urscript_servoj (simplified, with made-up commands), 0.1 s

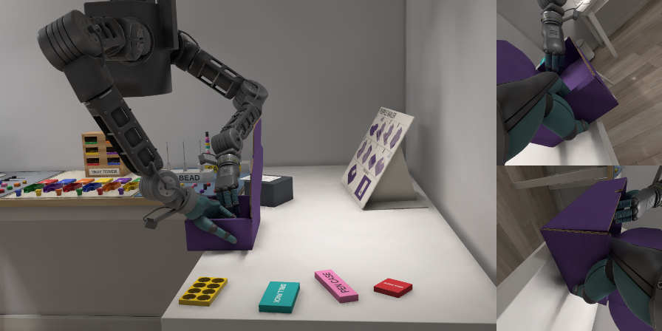R joints -3 92 -62 107 49 26 -61, 339 -430 27, 75 -10 -65, 4 99 -11, 4, tips 12 37 123, 21 56 124, 5 56 124, -12 56 121. L joints 57 6 -108 95 31 -36 24, 290 -201 23, 12 -8 -99, -5 100 -8, 5, tips 15 -32 123, 19 -52 125, 3 -52 125, -13 -53 123. Torso joints 514. Base. Camera 565 -1689 422, -14 98 -17, 99 13 -5
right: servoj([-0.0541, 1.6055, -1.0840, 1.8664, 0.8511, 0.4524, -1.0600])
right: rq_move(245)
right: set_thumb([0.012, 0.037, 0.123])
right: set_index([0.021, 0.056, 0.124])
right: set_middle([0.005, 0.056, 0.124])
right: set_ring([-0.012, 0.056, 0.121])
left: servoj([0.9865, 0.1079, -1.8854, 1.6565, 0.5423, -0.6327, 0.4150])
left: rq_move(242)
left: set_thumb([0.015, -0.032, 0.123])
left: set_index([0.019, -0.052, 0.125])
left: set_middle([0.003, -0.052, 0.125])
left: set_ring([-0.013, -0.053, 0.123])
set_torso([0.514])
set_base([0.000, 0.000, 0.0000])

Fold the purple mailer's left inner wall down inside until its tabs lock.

right: servoj([-0.0577, 1.5760, -1.0926, 1.8441, 0.8679, 0.4612, -1.1003])
right: rq_move(255)
right: set_thumb([0.020, 0.067, 0.109])
right: set_index([0.020, 0.042, 0.118])
right: set_middle([0.005, 0.050, 0.121])
right: set_ring([-0.012, 0.053, 0.120])
left: servoj([0.9834, 0.1180, -1.8826, 1.6685, 0.5298, -0.6392, 0.4227])
left: rq_move(227)
left: set_thumb([0.016, -0.028, 0.123])
left: set_index([0.020, -0.055, 0.125])
left: set_middle([0.003, -0.056, 0.125])
left: set_ring([-0.013, -0.057, 0.123])
